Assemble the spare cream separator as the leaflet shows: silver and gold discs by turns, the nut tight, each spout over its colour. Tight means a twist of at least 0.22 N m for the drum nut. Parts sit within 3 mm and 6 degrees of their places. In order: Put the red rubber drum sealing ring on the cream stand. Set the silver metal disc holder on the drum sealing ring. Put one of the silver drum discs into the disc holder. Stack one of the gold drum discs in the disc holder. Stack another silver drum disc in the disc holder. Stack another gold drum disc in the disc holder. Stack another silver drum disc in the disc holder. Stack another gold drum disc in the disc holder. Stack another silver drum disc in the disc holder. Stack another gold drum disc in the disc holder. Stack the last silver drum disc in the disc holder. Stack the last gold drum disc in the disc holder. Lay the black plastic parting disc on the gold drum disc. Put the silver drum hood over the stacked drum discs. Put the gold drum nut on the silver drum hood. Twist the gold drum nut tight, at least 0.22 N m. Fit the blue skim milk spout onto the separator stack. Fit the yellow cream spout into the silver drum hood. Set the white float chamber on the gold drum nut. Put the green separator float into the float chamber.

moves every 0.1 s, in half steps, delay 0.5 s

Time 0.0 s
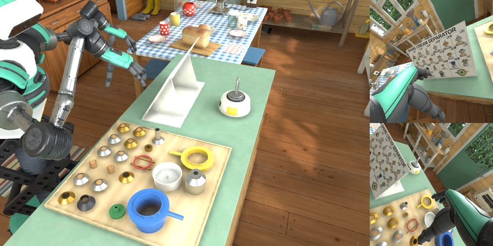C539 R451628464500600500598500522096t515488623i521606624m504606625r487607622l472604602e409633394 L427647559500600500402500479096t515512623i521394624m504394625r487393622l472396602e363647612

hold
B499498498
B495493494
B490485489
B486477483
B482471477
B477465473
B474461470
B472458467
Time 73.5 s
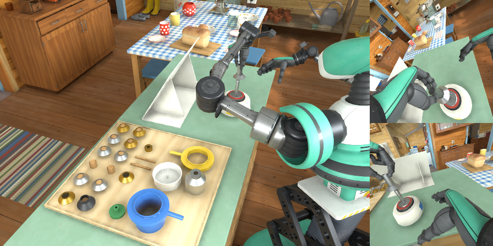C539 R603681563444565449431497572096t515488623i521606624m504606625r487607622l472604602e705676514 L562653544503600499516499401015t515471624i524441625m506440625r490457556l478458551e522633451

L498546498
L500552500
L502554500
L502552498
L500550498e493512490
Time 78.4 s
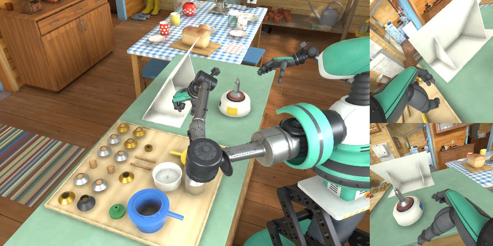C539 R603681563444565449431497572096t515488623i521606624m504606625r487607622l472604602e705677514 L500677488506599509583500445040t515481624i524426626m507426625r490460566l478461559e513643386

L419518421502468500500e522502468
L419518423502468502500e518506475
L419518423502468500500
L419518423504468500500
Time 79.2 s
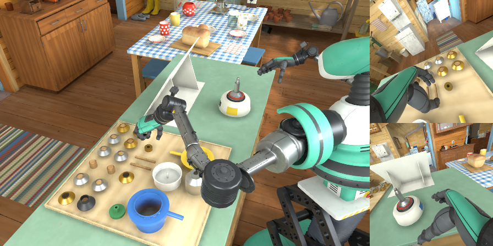C539 R603681563444565449431497572096t515488623i521606624m504606625r487607622l472604602e705677514 L466685456502599515599500487040t515481624i524426626m507426625r490460566l478461559e524645368

L419518423502468502500e491506511
L419518423502468502500
L425516429504470502500
L436518436502474502500
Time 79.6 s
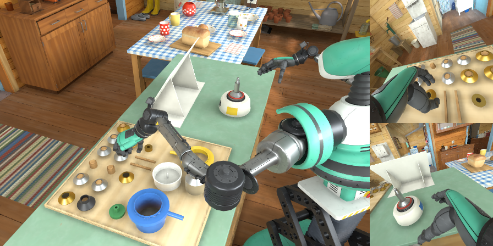C539 R603681563444565449431497572096t515488623i521606624m504606625r487607622l472604602e705677514 L449689441499598517600500510040t515481624i524426626m507426625r490460566l478461559e525644365

L457520461500482502500
L479524481
L494516496500498502500
hold
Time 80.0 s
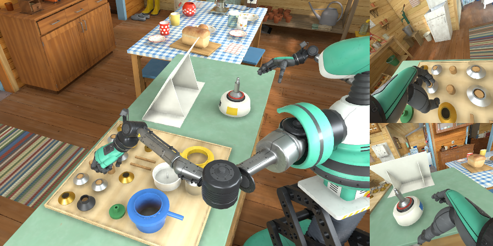C539 R603681563444565449431497572096t515488623i521606624m504606625r487607622l472604602e705676514 L432693425494598519595499532040t515481624i524426626m507426625r490460566l478461559e524645367

L502500500
hold
L500500500
hold
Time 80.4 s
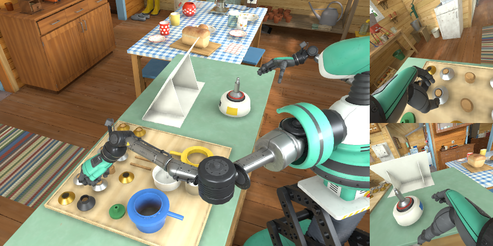C539 R602681563444565449431497572096t515488623i521606624m504606625r487607622l472604602e705676514 L424698418492598519591499542040t515481624i524426626m507426625r490460566l478461559e521645371

Li500498500
Lt499507502i498490502m499510495
Lt500518502i496479501m498522479
Lt500525500i494477499m499528461
Lt500524497i494480497m501519457
Li495488497m501507473
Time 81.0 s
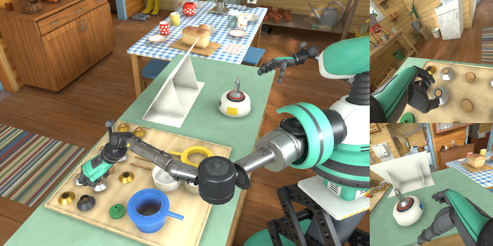C539 R602681563444565449431497572096t515488623i521606624m504606625r487607622l472604602e705676514 L424698418491598519591500542040t515481624i524426626m507426625r490460566l478461559e521645371

hold
Lm500500496
hold
Lt501495502i500505502
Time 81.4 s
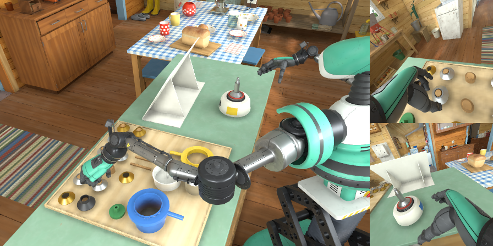C539 R603681563444565449431497572096t515488623i521606624m504606625r487607622l472604602e705676514 L424698418491598519591500542051t515493626i521410627m505443611r490460566l478461559e521645371

Lt501489502i500511502
Lt500489501i500511501
Lt500488500i500511498
Li500511491
Li500509491
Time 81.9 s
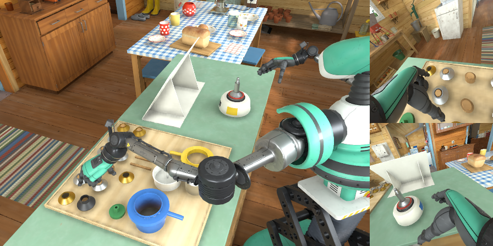C539 R603681563444565449431497572096t515488623i521606624m504606625r487607622l472604602e705676514 L424698418491598519591500542072t515512623i515394624m506456575r490460566l478461559e521645371

Lt500500497i500504492
Lt500497494i500502495
Lt500496493
Lt500496493i500501498
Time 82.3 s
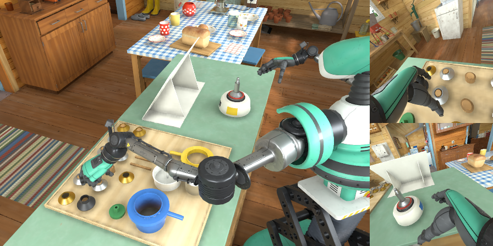C539 R602681563444565449431497572096t515488623i521606624m504606625r487607622l472604602e705676514 L424698418491598519591500542054t515501626i515408625m506456574r490460566l478461559e521645371

Lt500495493i499500500
Lt500496500i500504499
L500506502t500500499i500500499
L498518506t499500500i500501500
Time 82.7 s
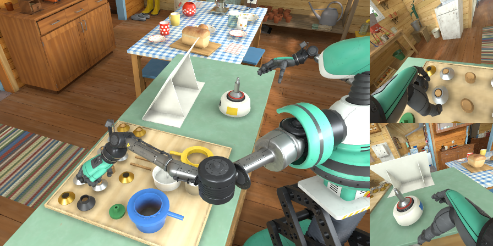C539 R603681563444565449431497572096t515488623i521606624m504606625r487607622l472604602e705676514 L424698418491598519591500542043t516495623i515417615m506456574r490460566l478461559e521645371

L499530510t500496498i501502500m500500499r500500499l501499499
L499536512t500500499i500500501m500501500r499500500l501499500
L499538512t500500497i500498500
L498536506m500500501r500500501l500500501
